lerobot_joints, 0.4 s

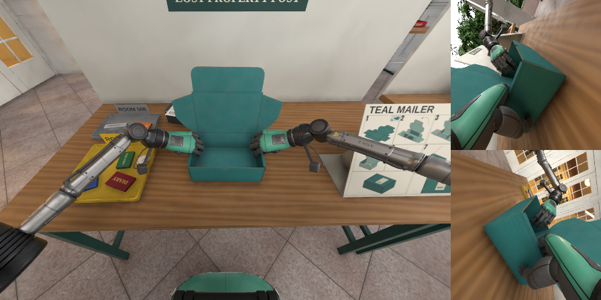R joints 73 55 -83 91 -57 37 83, 555 -129 826, 44 23 -87, -14 97 19, 3, tips 16 41 122, 25 59 125, 3 58 125, -13 59 121, -28 61 109. L joints 38 40 -35 93 85 -58 -84, 557 124 818, 46 -18 -87, 10 98 -15, 4, tips 13 -40 123, 21 -59 125, 4 -60 125, -12 -60 122, -28 -63 109. Torso joints 229. Base. Head 0 39. Camera 149 1 1279, 68 0 -74, 0 -100 0
{"right_j1.pos": 72.5, "right_j2.pos": 55.1, "right_j3.pos": -82.7, "right_j4.pos": 91.3, "right_j5.pos": -56.8, "right_j6.pos": 37.5, "right_j7.pos": 82.8, "right_grip.pos": 3, "right_thumb_x.pos": 16.3, "right_thumb_y.pos": 40.7, "right_thumb_z.pos": 122.0, "right_index_x.pos": 25.4, "right_index_y.pos": 58.5, "right_index_z.pos": 125.4, "right_middle_x.pos": 3.0, "right_middle_y.pos": 58.4, "right_middle_z.pos": 124.6, "right_ring_x.pos": -12.6, "right_ring_y.pos": 58.7, "right_ring_z.pos": 121.1, "right_little_x.pos": -27.7, "right_little_y.pos": 60.5, "right_little_z.pos": 109.1, "left_j1.pos": 38.3, "left_j2.pos": 40.1, "left_j3.pos": -34.5, "left_j4.pos": 93.2, "left_j5.pos": 85.0, "left_j6.pos": -57.7, "left_j7.pos": -84.0, "left_grip.pos": 4, "left_thumb_x.pos": 13.0, "left_thumb_y.pos": -40.2, "left_thumb_z.pos": 122.5, "left_index_x.pos": 21.5, "left_index_y.pos": -59.4, "left_index_z.pos": 125.4, "left_middle_x.pos": 3.6, "left_middle_y.pos": -59.7, "left_middle_z.pos": 125.5, "left_ring_x.pos": -12.2, "left_ring_y.pos": -60.1, "left_ring_z.pos": 122.2, "left_little_x.pos": -27.7, "left_little_y.pos": -63.3, "left_little_z.pos": 108.9, "t1.pos": 229.3, "forward.pos": 0.0, "left.pos": 0.0, "turn_left.pos": 0.0, "pan.pos": 0.1, "tilt.pos": 39.1}

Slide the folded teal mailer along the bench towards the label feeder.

{"right_j1.pos": 72.1, "right_j2.pos": 55.7, "right_j3.pos": -82.2, "right_j4.pos": 91.8, "right_j5.pos": -56.1, "right_j6.pos": 37.4, "right_j7.pos": 82.0, "right_grip.pos": 0, "right_thumb_x.pos": 20.7, "right_thumb_y.pos": 76.0, "right_thumb_z.pos": 100.5, "right_index_x.pos": 19.2, "right_index_y.pos": 35.9, "right_index_z.pos": 114.8, "right_middle_x.pos": 4.1, "right_middle_y.pos": 47.0, "right_middle_z.pos": 119.3, "right_ring_x.pos": -12.1, "right_ring_y.pos": 53.5, "right_ring_z.pos": 119.0, "right_little_x.pos": -27.5, "right_little_y.pos": 58.0, "right_little_z.pos": 108.5, "left_j1.pos": 37.9, "left_j2.pos": 40.4, "left_j3.pos": -34.3, "left_j4.pos": 93.6, "left_j5.pos": 85.1, "left_j6.pos": -57.4, "left_j7.pos": -84.0, "left_grip.pos": 0, "left_thumb_x.pos": 15.6, "left_thumb_y.pos": -52.2, "left_thumb_z.pos": 118.3, "left_index_x.pos": 20.6, "left_index_y.pos": -49.9, "left_index_z.pos": 122.1, "left_middle_x.pos": 4.2, "left_middle_y.pos": -54.2, "left_middle_z.pos": 123.6, "left_ring_x.pos": -11.8, "left_ring_y.pos": -55.2, "left_ring_z.pos": 120.3, "left_little_x.pos": -27.0, "left_little_y.pos": -62.5, "left_little_z.pos": 108.7, "t1.pos": 229.4, "forward.pos": 25.9, "left.pos": 7.4, "turn_left.pos": 1.1, "pan.pos": 0.1, "tilt.pos": 39.1}
